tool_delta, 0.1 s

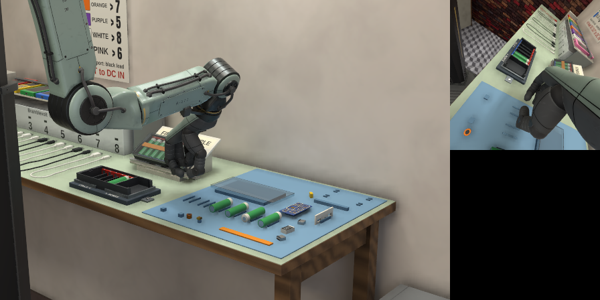R -89 540 1634, 9 99 -12, -68 15 72, 5, tips 22 39 129, 24 74 131, 8 52 89, -13 48 80. Camera 596, 0 28 96, 100 0 0

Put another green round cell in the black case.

R476444509499498499501t500500500i500500500m500500500r500500500
